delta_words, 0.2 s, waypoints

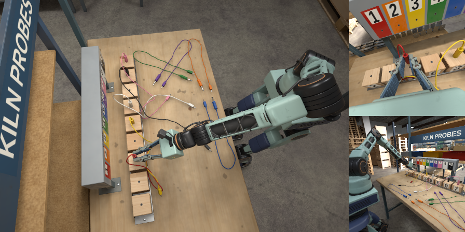R -106 864 218, -83 55 -14, -17 0 99, 16. Base. Camera 1008, 4 91 41, 100 -4 0

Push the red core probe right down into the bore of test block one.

R right 0 tipaway 0 close 15 B500500500
